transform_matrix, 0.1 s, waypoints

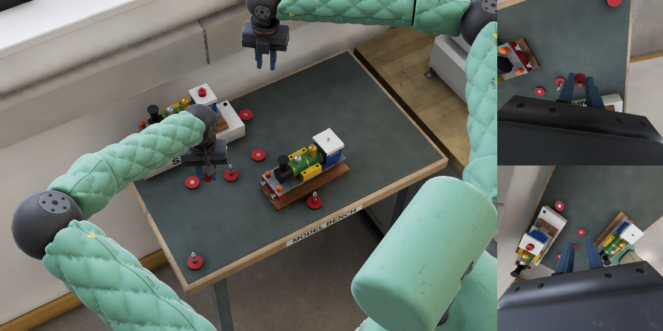R 835 -387 301, 0 0 -100, -80 -59 0, 23. L 755 -103 163, -1 0 -100, 65 76 0, 21. Base. Camera -73 438 1552, 45 -37 -81, -67 -74 -4
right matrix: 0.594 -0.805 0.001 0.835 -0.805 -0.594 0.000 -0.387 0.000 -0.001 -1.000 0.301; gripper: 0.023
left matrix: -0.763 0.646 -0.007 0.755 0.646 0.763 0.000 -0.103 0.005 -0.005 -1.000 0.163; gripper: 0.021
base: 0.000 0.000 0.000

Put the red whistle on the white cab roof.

right matrix: 0.594 -0.805 0.001 0.834 -0.805 -0.594 0.000 -0.387 0.000 -0.001 -1.000 0.301
left matrix: -0.722 0.691 -0.008 0.719 0.691 0.723 0.001 -0.198 0.007 -0.005 -1.000 0.188; gripper: 0.013
